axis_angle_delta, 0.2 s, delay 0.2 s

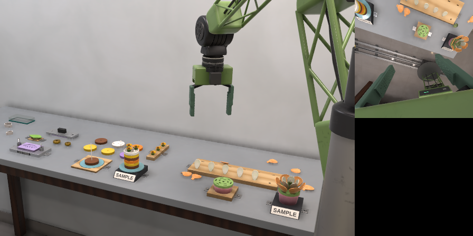R 742 133 323, 0 0 -100, 0 -100 0, 104. Base. Camera -390 433 695, 93 -16 -32, -17 -99 2

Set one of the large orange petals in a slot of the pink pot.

position: 4.7 -2.5 -1.1; rotation: 0.19 0.17 -0.97 7.3; gripper: 5.1
base: 0.0 0.0 0.0
